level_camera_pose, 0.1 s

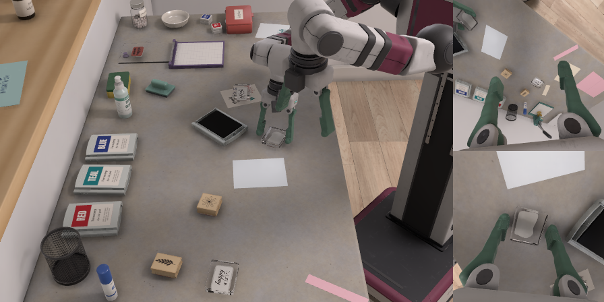R 87 939 1094, -12 97 -23, -89 0 45, 67. L 121 658 815, 0 100 0, 69 0 -72, 100. Camera 964, -3 67 74, 100 5 0
R522735523488597477411500545067 L530665454500600500569500428100

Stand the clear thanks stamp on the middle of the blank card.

R522736524488597477411500545058
